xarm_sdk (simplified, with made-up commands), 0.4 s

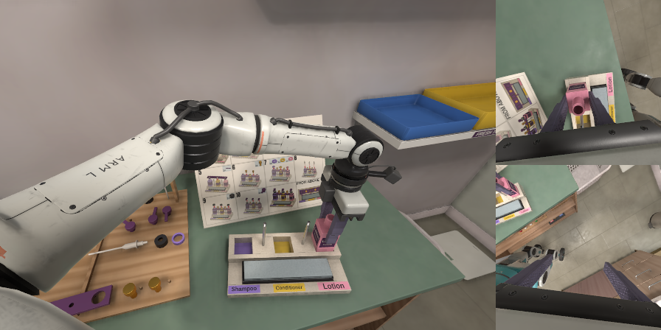R 297 -412 387, 0 0 -100, 0 -100 0, 128. L 539 -2 102, 0 0 -100, -88 -47 0, 47. Base. Head 26 38. Camera 148 38 576, 71 34 -62, 44 -90 0
right.set_servo_cartesian([297.2, -411.9, 386.7, -179.9, 0.0, 0.0])
right.set_gripper_position(850)
left.set_servo_cartesian([538.7, -1.8, 102.3, -179.9, 0.1, -61.8])
left.set_gripper_position(315)
base.move(0.0, 0.0, 0.0)
head.move(25.9, 38.0)

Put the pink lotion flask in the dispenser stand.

right.set_servo_cartesian([297.1, -412.0, 386.7, -179.9, 0.0, 0.0])
left.set_servo_cartesian([538.7, -1.9, 102.2, -179.9, 0.1, -61.8])
left.set_gripper_position(408)
